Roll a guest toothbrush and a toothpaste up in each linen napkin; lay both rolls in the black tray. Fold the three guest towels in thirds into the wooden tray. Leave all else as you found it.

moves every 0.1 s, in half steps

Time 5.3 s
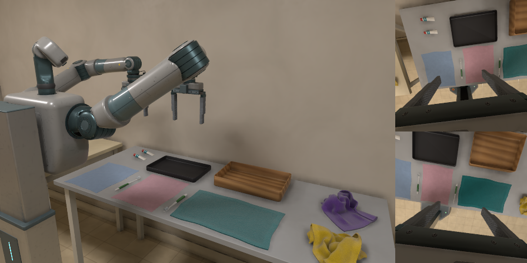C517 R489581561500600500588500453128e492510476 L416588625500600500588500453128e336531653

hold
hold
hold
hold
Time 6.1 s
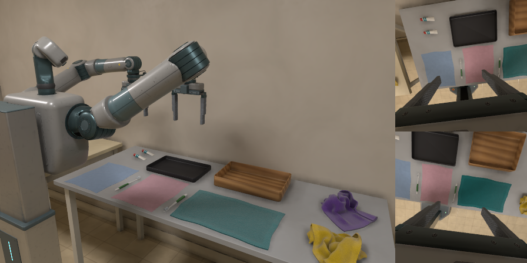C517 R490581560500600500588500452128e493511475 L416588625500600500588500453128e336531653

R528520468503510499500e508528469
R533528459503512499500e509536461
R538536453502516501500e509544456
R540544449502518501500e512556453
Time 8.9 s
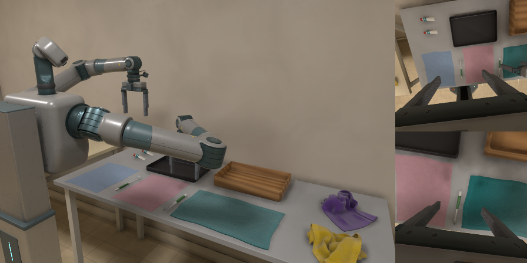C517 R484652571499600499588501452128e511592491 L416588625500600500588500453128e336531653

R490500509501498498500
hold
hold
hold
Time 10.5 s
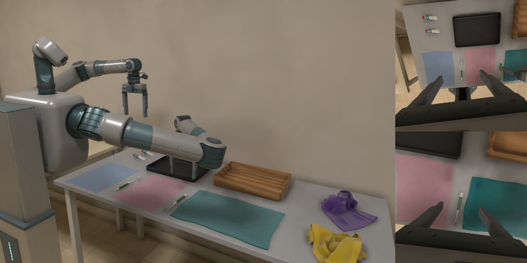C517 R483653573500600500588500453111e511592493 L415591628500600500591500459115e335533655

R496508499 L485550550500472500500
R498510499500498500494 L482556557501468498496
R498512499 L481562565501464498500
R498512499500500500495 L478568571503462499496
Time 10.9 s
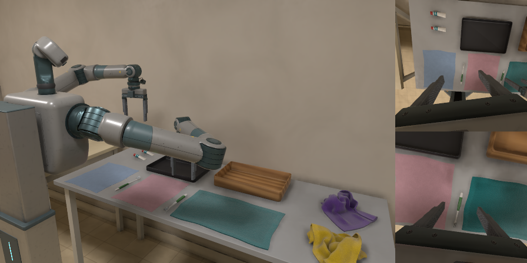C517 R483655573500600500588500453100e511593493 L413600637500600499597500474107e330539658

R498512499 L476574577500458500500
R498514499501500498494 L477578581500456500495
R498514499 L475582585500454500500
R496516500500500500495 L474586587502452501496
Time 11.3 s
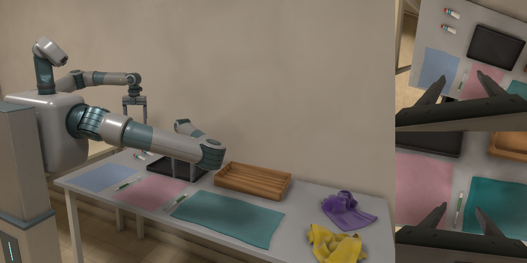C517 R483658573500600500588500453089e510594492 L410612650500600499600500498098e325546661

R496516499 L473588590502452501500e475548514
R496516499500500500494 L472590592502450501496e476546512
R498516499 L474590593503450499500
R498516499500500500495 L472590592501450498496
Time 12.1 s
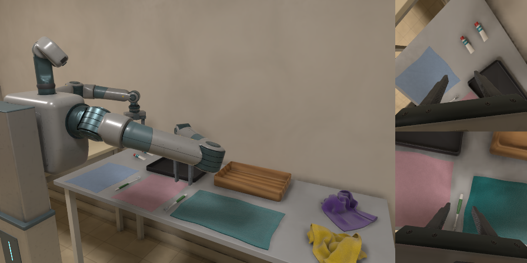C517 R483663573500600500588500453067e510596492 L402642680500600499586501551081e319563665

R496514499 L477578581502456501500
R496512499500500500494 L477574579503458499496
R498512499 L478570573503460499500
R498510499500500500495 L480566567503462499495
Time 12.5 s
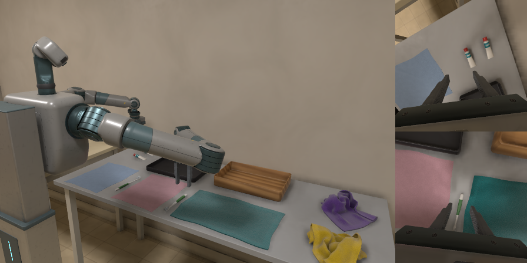C517 R483666573500600500588500453056e510597492 L399654693500600499571501570073e320571665

R498510499 L481560559502466501500
R498508499502500501494 L483552554502470501496
R498508499 L486542546503476499500
R498506499500500500495 L488534536503480499496
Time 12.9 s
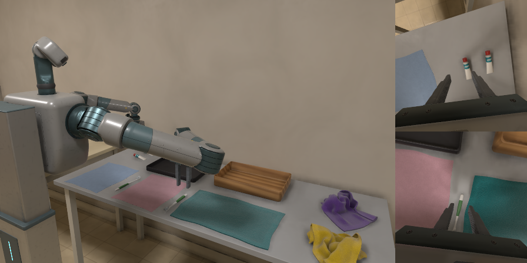C517 R483668573500600500588500453045e509598492 L396663702499600499558501582064e322577664

L490526526501486498500
L493516519500490500500
R496500499 L494508510
hold
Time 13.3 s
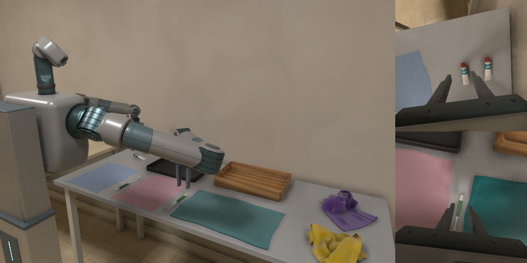C517 R483669573500600500588500453040e509598492 L395667706500600499552501585060e324579663

hold
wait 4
L497496497
hold
hold
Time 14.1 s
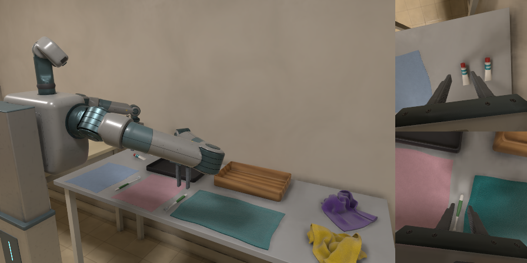C517 R483669573500600500588500453040e509598492 L395667706499600499552501586060e324579663

L496498499
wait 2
R498502499 L496504499501498498497
R498510499501500498497 L498512499
R496522499500502500500 L499524502500498500497
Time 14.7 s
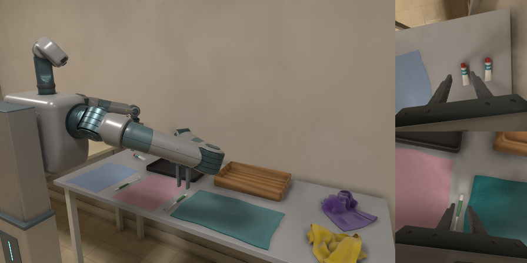C517 R483669573500600500588500453037e509598492 L395668706500600500551500586057e323580663

R496532499500504500500 L501536503500498500494
R494542498500506500500 L503546503
R494548498500506500497 L505550504500498500497
R494548498501506498500 L503552503500498500500
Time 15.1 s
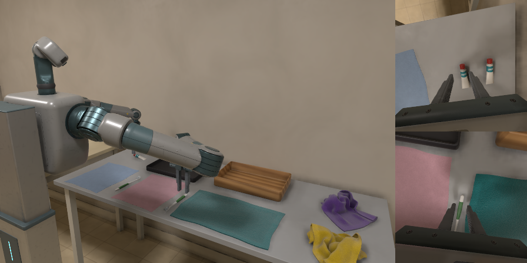C517 R482676572500600500587500451034e508601492 L396675706500600499550501586048e327584662

R496542499501506498500 L503548503502498501497
R496534499503506499500 L503538503503498499500
R496526499 L501528503
L500514500501498498500
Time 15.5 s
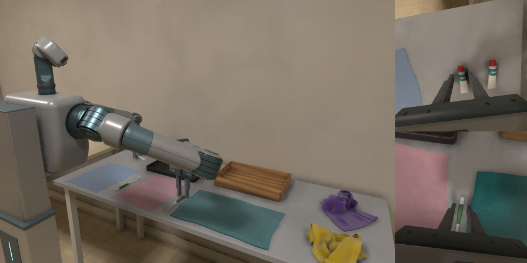C517 R482682572500600500586500448034e508603492 L397682707499600500549500587045e330588660

R496506499500502500497
hold
hold
hold
hold
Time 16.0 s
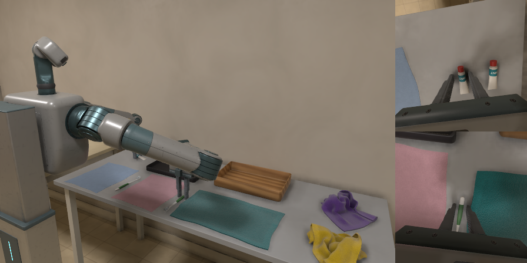C517 R482683572500600500585500448031e507604492 L397683707500600500549500587045e330589660

hold
R497498501500500500497 L496498499500500500497
hold
R497498501500500500497 L496498499500500500497
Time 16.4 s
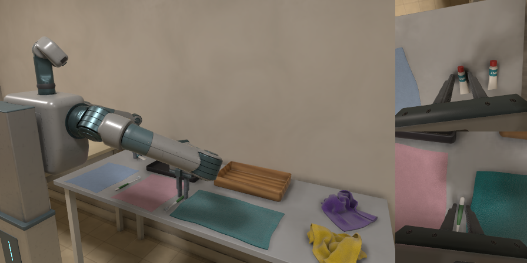C517 R482683572500600500585500448025e507604492 L397683707500600500549500587039e330589660

hold
R496498499500500500497 L498498499500500500497
hold
R496500499500500500497 L498498499500500500497
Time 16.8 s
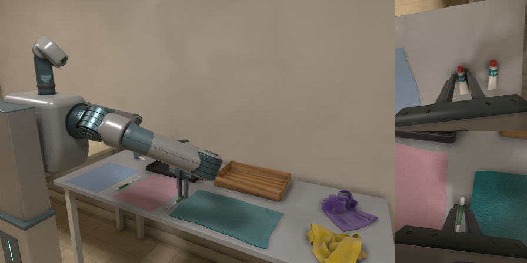C517 R482683572500600500585500448019e507604492 L397683707500600500549500587033e330589660

R498500499
R498500499500500500497 L497498497500500500497
R498498499
R498498499500500500497 L496498499500500500497
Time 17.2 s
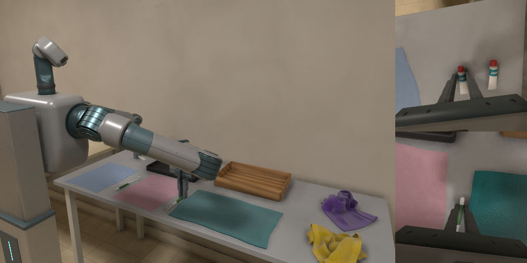C517 R482683572500600500585500448015e507604492 L397683707500600500549501587027e330589660

hold
R498498499502500501497 L498498499500500500497
hold
L499498497500500500497
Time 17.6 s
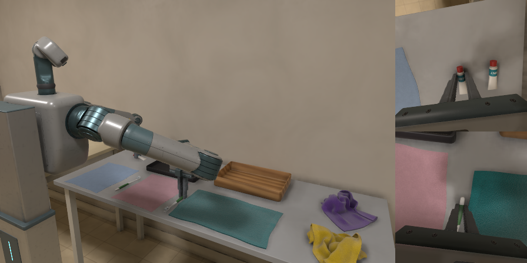C517 R482683572500600500585500448014e507604492 L397683707499600500549501587021e331589660

hold
L496498499501500498497
hold
hold
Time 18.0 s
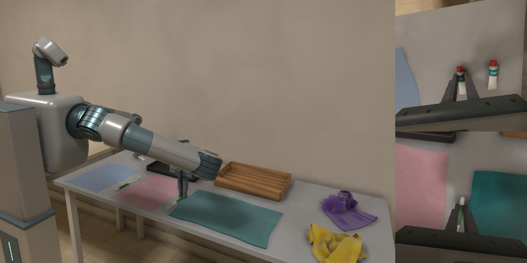C517 R482683572500600500585500448014e507604492 L397683707500600500549500587020e330589660

L496498499500500500500
L496498499500500500497
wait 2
L502476490
L505454483
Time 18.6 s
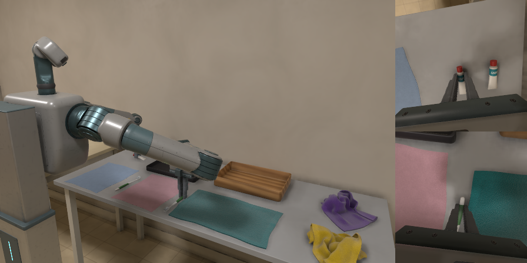C517 R482683572500600500585500448014e507604492 L397682707500600500549500587019e330589660

L512434470
L515432461
L519448452
L521468446
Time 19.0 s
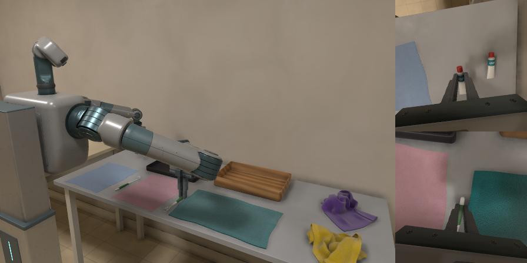C517 R482683572500600501585500448014e507604492 L400672701500600500549500587019e327583662

L527484437
L530492430
L533494421e520490497
L536494413
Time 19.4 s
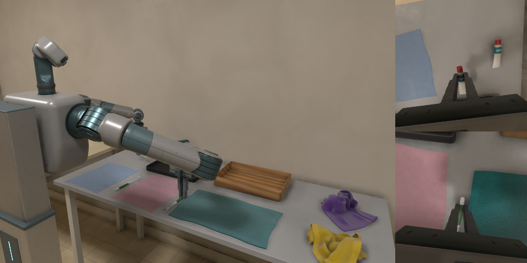C517 R482683572500600500585500448014e507604492 L405671690500600500549500587019e327581662

L541494407
L543496401
L545496397
L546496394
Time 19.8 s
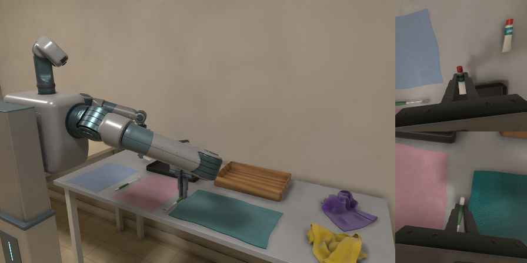C517 R482683572500600500585500448014e507604492 L413670674500600500549500587019e331579661

L550496391
L550496389
L551496387
L549496388
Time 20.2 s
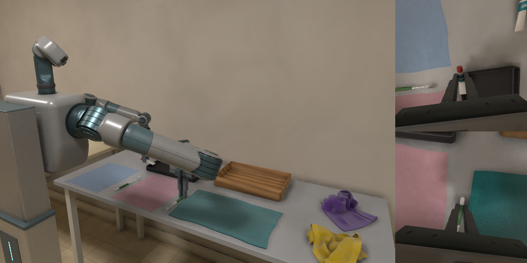C517 R482683572500600500585500448014e507604492 L421670656500600500549500587019e338579659

L548496390
L547496392
L546496395
L544496399
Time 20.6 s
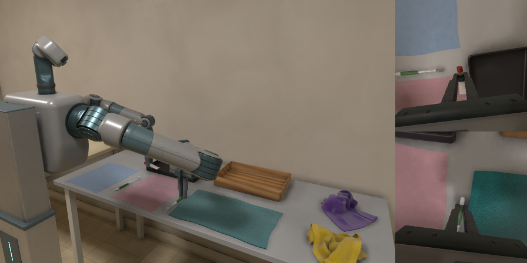C517 R482683572500600500585500448014e507604492 L429670639500600500549500587019e347579655

L541498407
L536498413
L533498421
L529496427e549502470
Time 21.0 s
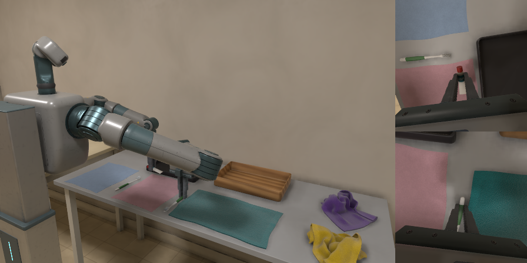C517 R482683572500600500585500448014e507604492 L436670626500600500549500587019e356580650

L524496439e543496474
L521498448e535498477
L515506456
L512516464
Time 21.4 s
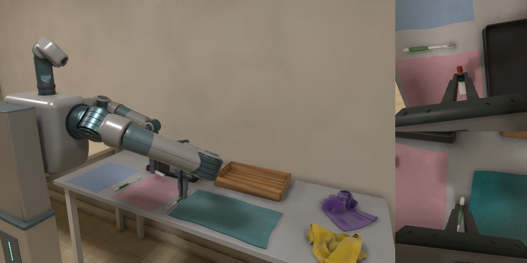C517 R482683572500600500585500448014e507604492 L439670617500600500549500587019e362580647

L509530467
L507540471
L508548473
L506548479
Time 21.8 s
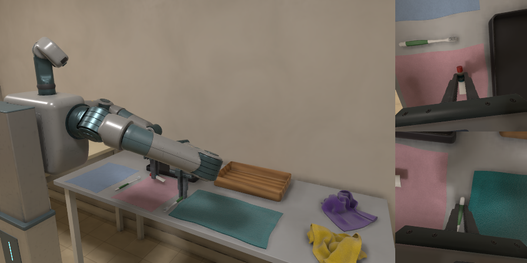C517 R482683572500600501585500448014e508604492 L441677613500600500549500587019e365584644

L505542483
L501532487
L500518494
hold
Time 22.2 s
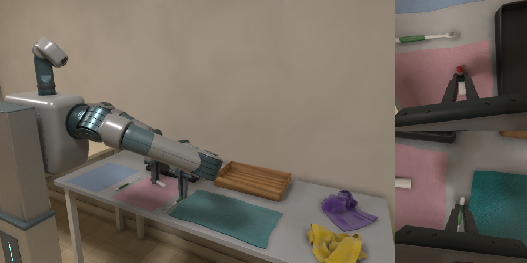C517 R482683572500600501585500448014e508604492 L442682611500600500549500587019e367588642

L499502497
hold
hold
hold
L498498499500500500517
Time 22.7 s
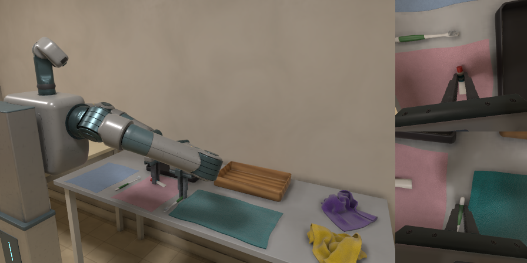C517 R482683572500600501585500448014e508604492 L442682611500600500549500587019e367588641

hold
hold
hold
hold
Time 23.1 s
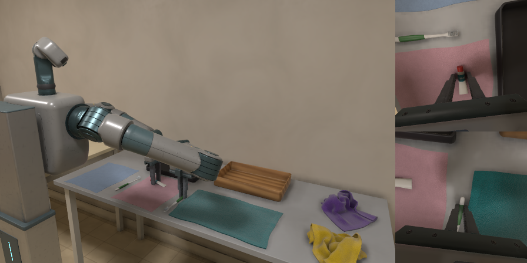C517 R482683572500600501585500448014e508604492 L442682611500600500549501587036e367588641

hold
hold
hold
R496496499 L496494500
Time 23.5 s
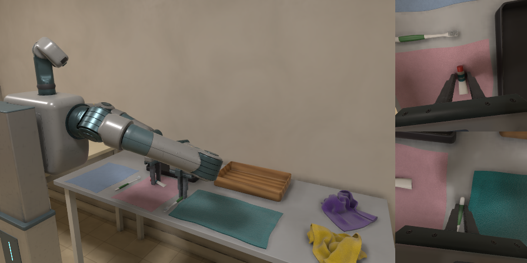C517 R482683572500600501585500448014e507604492 L442682611500600500549501587036e367588641

R496482499 L497476503
R498464499 L495456507
R497448501 L493438512
R497442501 L491432518
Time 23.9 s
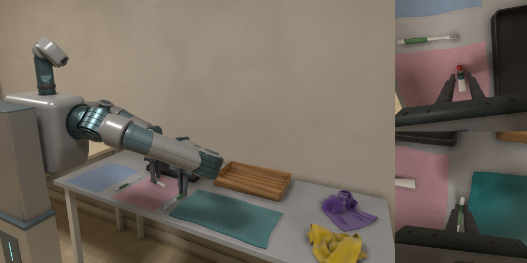C517 R482678572500600501585501448014e508603492 L442676612500600500549500587036e366585643

R497450501498502499500 L488442525
R497466501498504499500 L486458531
R495480502500510500500 L482472540
R494486504500516500500 L478480549503502499500
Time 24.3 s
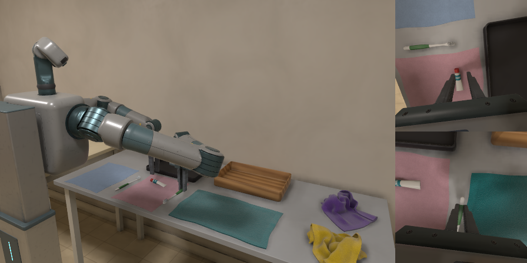C517 R482673573500600500583500445014e509601492 L440669617500600500549500587036e363580646

R493488508500522500500 L473484558
R492490510500528500500 L469484567503500497500
R489490511500532500500e500502517 L466486575
R489492513500536500500 L465486583505500498500
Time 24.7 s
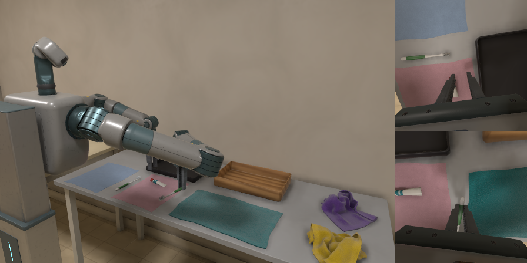C517 R481671574500600500574500433014e509601494 L435667628501600501549498587036e356578651

R488492515500538500500 L463488589
R488492515500542500500 L460488592505500498503
R487492516500544500500 L458490595505500498500
R487492516500546500500 L457490599505500498500
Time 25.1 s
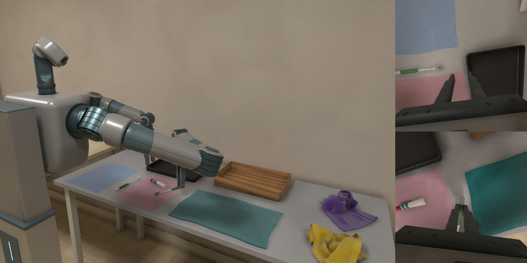C517 R479670577500600500556500417014e508602497 L429666643502600504549496587039e348576655

R484494518500546500500 L458492600505500498500
R484496518501546498500 L458492602505500498500
R484496518501546498500 L460494600505500498500
R484496518500544500500 L460494600505500498500
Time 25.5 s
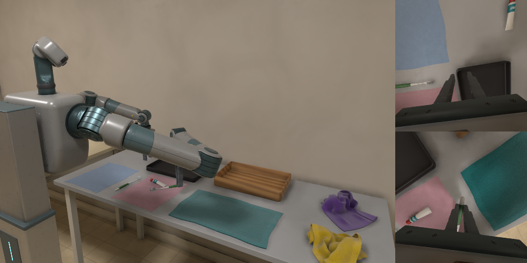C517 R477670580500600500533500406014e508605500 L423665660503600506549493587039e339575659

R483496517500542500500 L464496596506500496500
R483496517500540500500 L465496594
R481498516500540500500 L468498593506500496500
R478500517500540500500 L469498595505500498500
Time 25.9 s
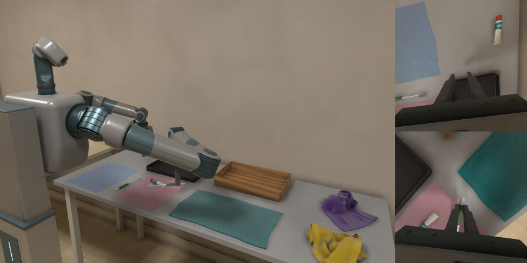C517 R474670583500600500511500401014e507607504 L418665675505599509549490586039e333575661

R476502518500542500500 L468500602507500498500
R472502521500542500500 L468502608507502498500
R467504524500544500500 L469506612508502497500
R466504525500544500500 L470506615508502497500
